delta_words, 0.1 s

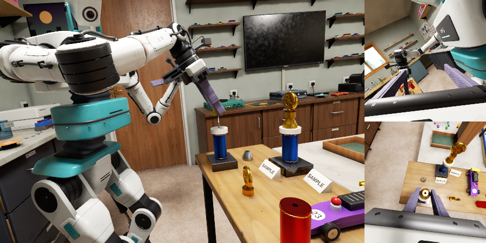R 106 97 616, 46 88 7, 15 1 -99, 37. L -65 -36 823, -27 7 -96, -87 40 27, 128. Camera 1031, -2 20 98, 99 10 0

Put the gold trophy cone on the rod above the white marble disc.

R right 1 down 9 tipaway 0 close 12 L right 0 tipaway 0
